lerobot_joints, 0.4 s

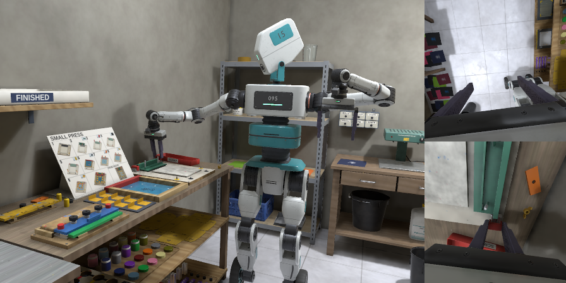R joints -42 58 54 81 -121 105 -32, 134 -691 849, -25 1 -97, -5 -100 0, 37. L joints 112 70 -91 114 -75 105 -134, 380 330 1079, 0 0 -100, 0 -100 0, 128. Torso joints 386. Base. Camera 1981 373 1275, -92 -35 -15, -36 93 3
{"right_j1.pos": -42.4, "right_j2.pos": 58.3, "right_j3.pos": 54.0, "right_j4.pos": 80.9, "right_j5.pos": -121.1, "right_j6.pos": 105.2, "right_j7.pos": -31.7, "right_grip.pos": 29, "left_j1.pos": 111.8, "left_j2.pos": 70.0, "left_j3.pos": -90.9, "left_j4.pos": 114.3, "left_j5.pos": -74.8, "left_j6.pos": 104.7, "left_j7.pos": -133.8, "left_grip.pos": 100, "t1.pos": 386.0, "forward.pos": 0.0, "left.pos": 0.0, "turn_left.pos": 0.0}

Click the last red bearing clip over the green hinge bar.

{"right_j1.pos": -41.9, "right_j2.pos": 58.2, "right_j3.pos": 52.1, "right_j4.pos": 80.1, "right_j5.pos": -121.2, "right_j6.pos": 103.6, "right_j7.pos": -31.6, "right_grip.pos": 21, "left_j1.pos": 111.8, "left_j2.pos": 70.0, "left_j3.pos": -90.9, "left_j4.pos": 114.3, "left_j5.pos": -74.8, "left_j6.pos": 104.7, "left_j7.pos": -133.8, "left_grip.pos": 100, "t1.pos": 386.0, "forward.pos": 0.0, "left.pos": 0.0, "turn_left.pos": 0.0}
